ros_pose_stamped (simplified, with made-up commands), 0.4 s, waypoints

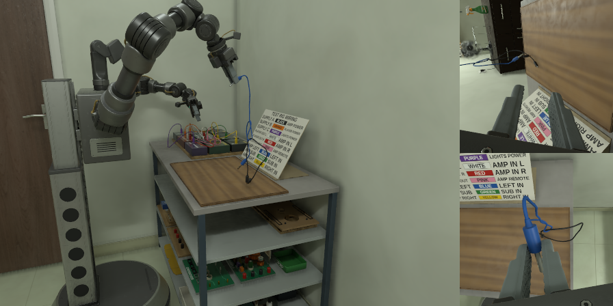R 511 -349 450, 51 12 -85, 23 -97 -1, 14. L 525 202 237, -2 -90 -44, 29 42 -86, 29. Base. Camera 39 -1516 501, 35 90 -26, 93 -36 0
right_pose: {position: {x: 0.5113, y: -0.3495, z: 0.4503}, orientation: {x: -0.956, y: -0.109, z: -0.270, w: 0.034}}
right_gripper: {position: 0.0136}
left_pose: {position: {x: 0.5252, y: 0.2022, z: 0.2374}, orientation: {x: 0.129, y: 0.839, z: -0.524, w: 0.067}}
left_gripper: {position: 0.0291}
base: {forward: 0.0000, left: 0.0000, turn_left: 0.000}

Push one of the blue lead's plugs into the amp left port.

right_pose: {position: {x: 0.5057, y: -0.3450, z: 0.5165}, orientation: {x: -0.941, y: -0.108, z: -0.318, w: 0.039}}
right_gripper: {position: 0.0002}
left_pose: {position: {x: 0.5235, y: 0.2031, z: 0.2373}, orientation: {x: 0.128, y: 0.837, z: -0.528, w: 0.068}}
